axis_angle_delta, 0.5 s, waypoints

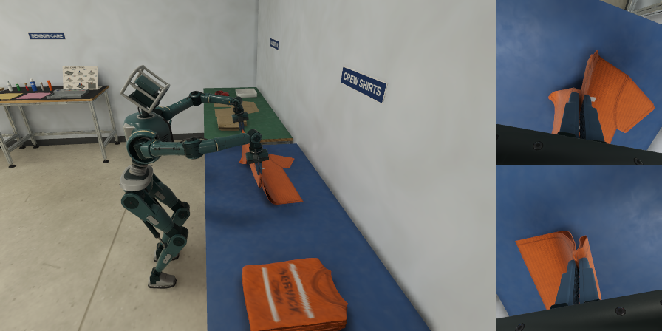R 636 -332 1010, 16 0 -99, -99 -5 -16, 3. L 614 292 1010, 17 1 -99, 99 4 17, 4. Base. Camera 397 -1622 1756, 12 87 -47, 99 -13 1

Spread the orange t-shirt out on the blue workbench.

right position: 1.1 1.1 3.9; rotation: 0.10 -0.79 -0.60 3.0; gripper: 0.1
left position: 3.1 1.3 3.9; rotation: 0.05 -0.74 -0.67 3.2; gripper: 0.1
base: 0.0 0.0 0.0
